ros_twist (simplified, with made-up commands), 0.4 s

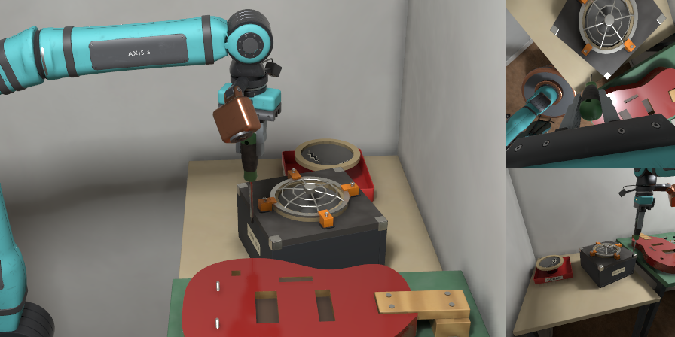R 488 -275 1084, 0 1 -100, 56 -83 -1, 31. Base. Camera -357 -1456 1814, 52 72 -47, 81 -59 -2

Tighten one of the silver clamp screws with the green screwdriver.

twist: {linear: {x: 0.012, y: 0.021, z: 0.021}, angular: {x: 0.00, y: 0.01, z: 2.05}}
gripper: {position: 0.022}
cmd_vel: {linear: {x: 0.000, y: 0.000}, angular: {z: 0.000}}
